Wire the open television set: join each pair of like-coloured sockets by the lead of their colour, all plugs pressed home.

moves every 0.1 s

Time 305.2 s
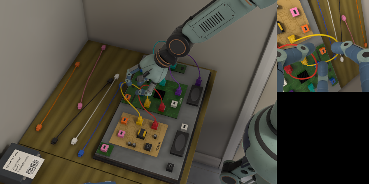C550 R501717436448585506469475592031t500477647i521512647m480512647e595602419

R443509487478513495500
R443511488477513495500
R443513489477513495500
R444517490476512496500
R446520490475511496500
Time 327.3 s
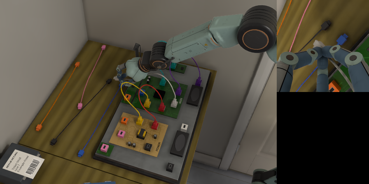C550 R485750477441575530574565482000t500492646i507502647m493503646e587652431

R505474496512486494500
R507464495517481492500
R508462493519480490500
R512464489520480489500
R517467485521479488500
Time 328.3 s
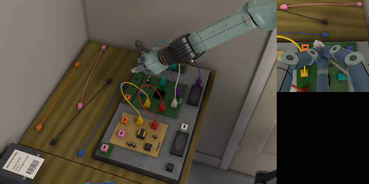C550 R505721461445574540568511573000t500492646i507502647m493503646e604622417

R529493476518478487500
R529494475518478487500
R529495475518477487500
R529496475518477488500
R529497476517477489500
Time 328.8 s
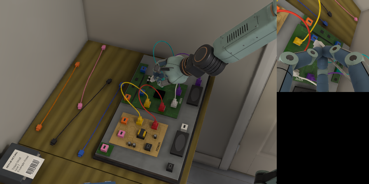C550 R521718447444571542529470591000t500492646i507502647m493503646e615612410

R529498476517476490500
R529500475517476490500
R529502475516475490500
R529505475515475490500
R529509476515474491500
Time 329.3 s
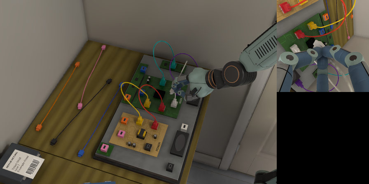C550 R537719434438569537480441578000t500492646i507502647m493503646e626605405

R527515477514474490500
R522524481513474489500
R516533485512474489500
R511541490511473489500
R507543494509474489500
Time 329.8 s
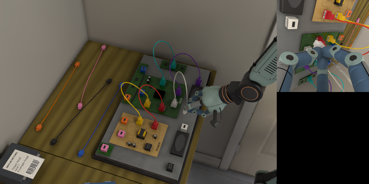C550 R547734426437573524441434546000t500492646i507502647m493503646e621608406

R504540497506480491500
R502533498503486493500
R501519499501492497500
hold
hold
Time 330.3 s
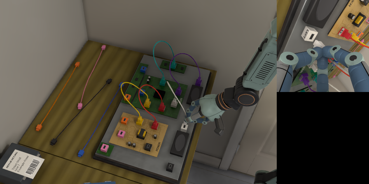C550 R548748425439578515426438526000t500492646i507502647m493503646e610615411

R500500500
hold
hold
R500504499500499500500
R499508499
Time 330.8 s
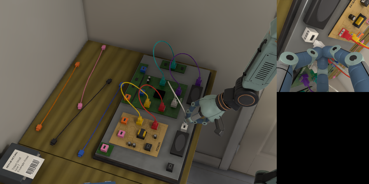C550 R548749424439578514426438525000t500492646i507502647m493503646e610616411

R499508499
R499505500
R500503500
hold
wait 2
R500501500501499501500
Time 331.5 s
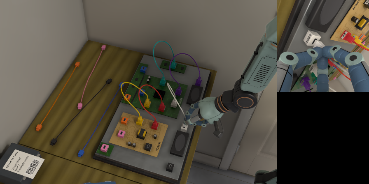C550 R548751424439578514426438525000t500492646i507502647m493503646e607618412

R500502500
R500503500
R501504500
R502506500
R502507499
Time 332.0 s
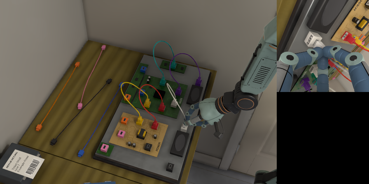C550 R548753424438577514426437524000t500492646i508503647m493504647e606619412

R502508499
R502509500
R502510500
R502510500
hold
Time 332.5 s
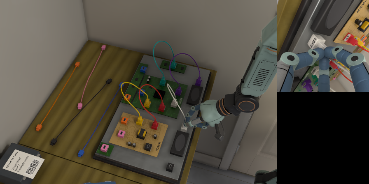C550 R549755424437577515427436524002t500494645i508507647m493507647e604621412

Rm508492495
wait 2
R499505500
R498502501
R498499501
R498497501
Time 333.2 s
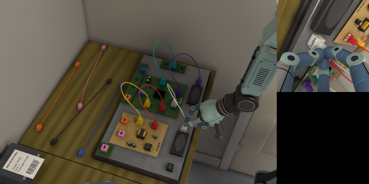C550 R548754424438577514427437524000t500494645i508505647m493506647e605620412

R498497501
R498497500
R499497500
Rt500504498
Rt500505498i491496495m509495495
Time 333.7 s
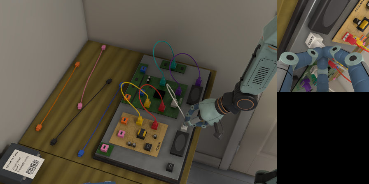C550 R548753424439578514426437524000t500493646i507503647m494503646e606619412

Rt500506497i489495494m510495494
hold
Rt500501498i495498496m504498496
Rt500491500i506505499m494504499
Rt500485501i513509500m487508500
Rt500486501i514510500m486509501
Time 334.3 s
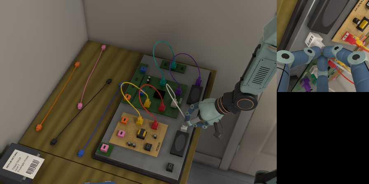C550 R548753424438578514426437524010t500485646i511506646m490506645e606619412

Rt500491501i511507501
Ri505503501m495503501
Ri501501500
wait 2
R502498500
R511486497500500501500
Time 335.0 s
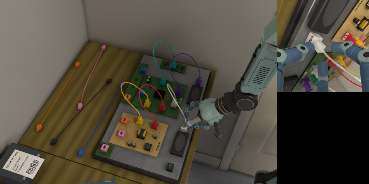C550 R548753424439578514426437524032t500476647i520512646m479512647e606619412

R520472495500501502500
R515458496498504504500
R505453497495509505500
R499461494489515502500
R494473489483519498500
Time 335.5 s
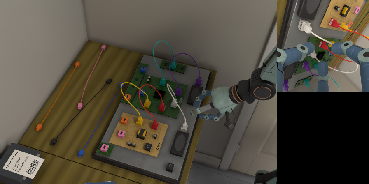C550 R554732422436575516434436539032t500476647i520512646m479512647e627605406

R478484487479520496500
R462492488478520496500
R456497489478520495500
R456499489478519495500
R457499489478519495500
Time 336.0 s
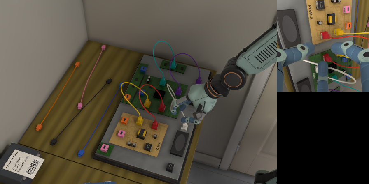C550 R538728415447585507450463578032t500476647i520512646m479512647e623607405

R459500489478518495500
R459500489477518494500
R459501490476517494500
R459503490476516494500
R460504491476516494500
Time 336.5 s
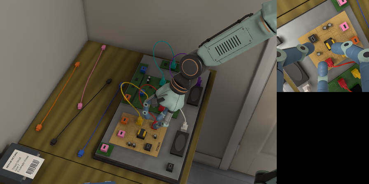C550 R514729408458589482482511598032t500476647i520512646m479512647e607617409

R460505491475515493500
R459506491474513493500
R459508491473512493500
R459511491473511493500
R463517493474509493500
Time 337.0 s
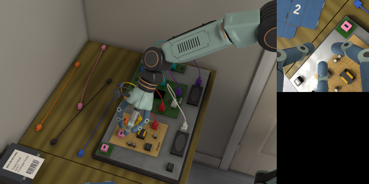C550 R492732401463579451510556582032t500476647i520512646m479512647e589639416

R470524494474508493500
R480526496478506493500
R490525499483504494500
R497515500490502497500
R499505501496501499500
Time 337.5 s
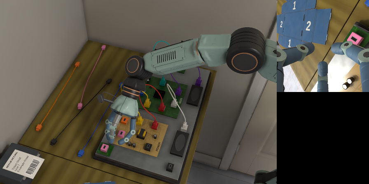C550 R483743399467562429526578557032t500476647i520512646m479512647e579664422

hold
R500501500
hold
hold
B503500500
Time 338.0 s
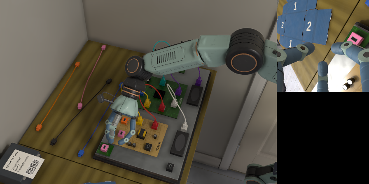C550 R483743399467562429526579556032t500476647i520512646m479512647e579665423

B513500500
B526500500
B539500501
B549500501
B557499501
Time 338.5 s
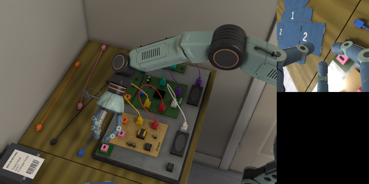C550 R468743403467562429526579556032t500476647i520512646m479512647e564665428

B561499500
B562500500
B559500501
B553500501
B545499501
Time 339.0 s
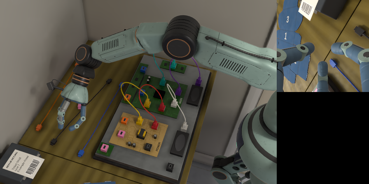C550 R437743414467562429526579556032t500476647i520512646m479512647e533665438

B534499500
R502498500 B521500500
B508500500
hold
hold
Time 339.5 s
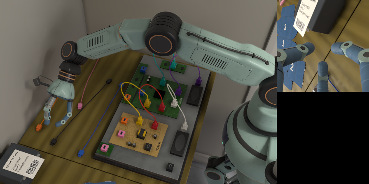C550 R427743417467562429526578556032t500476647i520512646m479512647e523665442

hold
hold
hold
hold
hold
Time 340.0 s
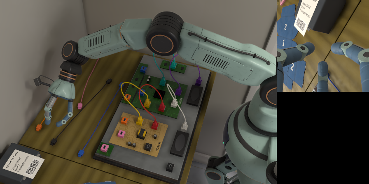C550 R428743417467562429526579556032t500476647i520512646m479512647e524665441

R499514501
R498529502
R498536502
R498535502500501500500
R498535502
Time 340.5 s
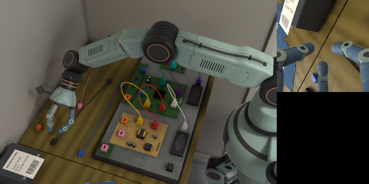C550 R427755418467562429526579556032t500476647i520512646m479512647e521676442

R498532502
R499519501
R500507501
hold
hold
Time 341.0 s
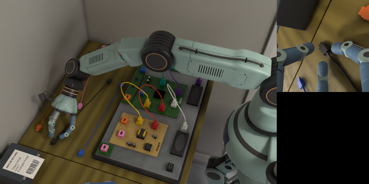C550 R427765419467562429526579556032t500476647i520512646m479512647e521684443

hold
hold
R500500499
R501500499
hold
R500500500
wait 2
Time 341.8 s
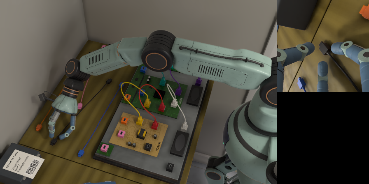C550 R427766418467562429526579556032t500476647i520512646m479512647e521683443

R501504498499503500500t500505500i497498500m505497500
R502508496499505500500
R502509497t500505500i497498500
R500507499t500505500i496498500m505497500
R500507500t500505500i496498501m505498500
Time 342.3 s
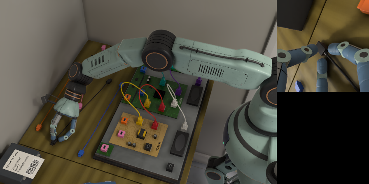C550 R427769417463561430528579554018t500483647i516507646m485506646e521683442

R500507500t500505500m505499500
R500507499t500505500i496501501m505500500
R500506499t500505500i495501501m505501501
R500506499t500505500i495502501m504501501
Rt500505500i495502501m505501501
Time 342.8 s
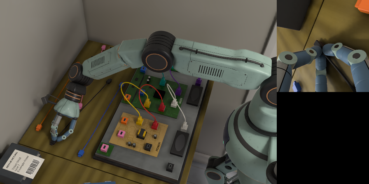C550 R427770418463561430528579554005t500489647i511501646m491501646e520684442

Rt500503498i497503499m504502499
R500506498t500506496i492501496m508500496
hold
R500504498
R500501499i493501498
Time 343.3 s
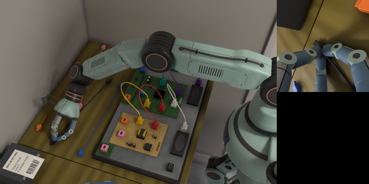C550 R427770417463561430528579554004t500490647i511501645m491501646e520684442

R500498499
R500495499
R500491499
R500485500
R500483500
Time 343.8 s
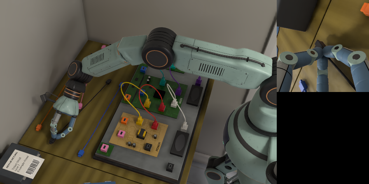C550 R427765417463561430528579554000t500492645i509503645m493503645e521680442

R500489500
R500496500
hold
hold
B495500500
B483500500
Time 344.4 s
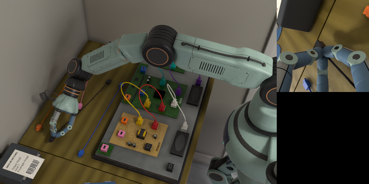C550 R427763417464561430529579554000t500492645i509503645m493503645e522678442

B468500501
B457500501
B453501501
B460501500
B474500500
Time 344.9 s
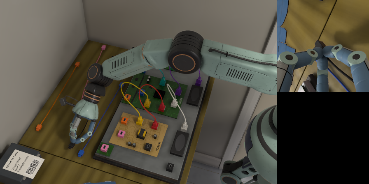C550 R448762409464561430528579554000t500492645i509503645m493503645e541678435

hold
hold
hold
hold
hold
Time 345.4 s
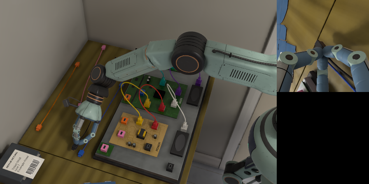C550 R449763409464561430528579554000t500492645i509503645m493503645e543678434

hold
hold
R500482498505499504500
R501465493511497508500
R503463476517492511500
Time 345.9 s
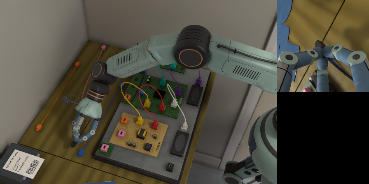C550 R449758409462563432524577558000t500492645i509503645m493503645e545667432

R504475458521488513500
R504486448522485514500
R505495445522483514500
R506500446521483514500
R508501449520483513500
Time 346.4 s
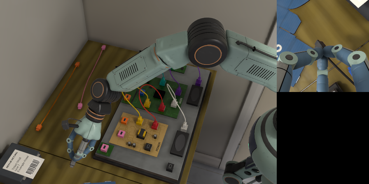C550 R452749385458575449489551585000t500492645i509503645m493503645e549649413

R518501452520482512500
R529500461521482511500
R542497482522483509500
R551494503523485508500
R553492520525486507500
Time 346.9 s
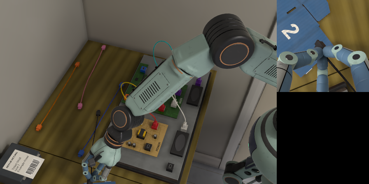C550 R470748368454583469450504587000t500492645i509503645m493503645e559633400

R551493529525487506500
R548495534525487506500
R548496537525487506500
R540498532521489504500
R520501517511495501500
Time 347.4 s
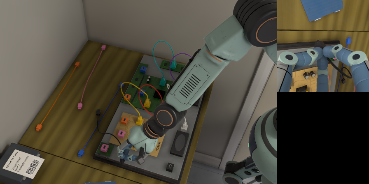C550 R494744385447585495434462565000t500492645i509503645m493503645e573618401

R505503506
hold
hold
hold
R500500500500500500500
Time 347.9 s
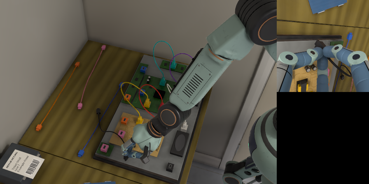C550 R495745387447585497434461564000t500492645i509503645m493503645e573618401

hold
R502499501501499500500
R508499506505497501500
R514498511508495501500
R516497513509495501500
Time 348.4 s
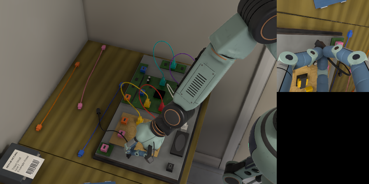C550 R497745388447585500432457559000t500492645i509503645m493503645e575616401

R519498516511494501500
R529499523517490501500
R535502528521488501500
R529509523518490499500
R517514514512494497500
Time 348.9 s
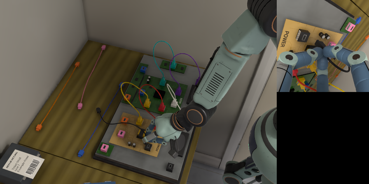C550 R512745401444581515425442530000t500492645i509503645m493503645e579614402

R507510506506497498500
hold
R501501500
hold
hold
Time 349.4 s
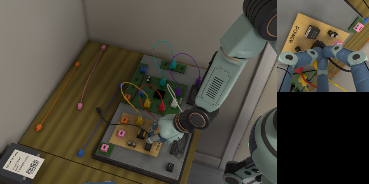C550 R514748403444581518423442525000t500492645i509503645m493503645e577615402

hold
R499505497500503501500
R499509495501505502500
R499509496501504502500
R500506498
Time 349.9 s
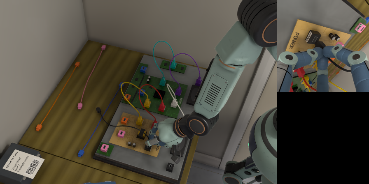C550 R514751401444580522425440529000t500492645i509503645m493503645e574618399

R500504500
R500504500
R500504500
R501504500
R502505500
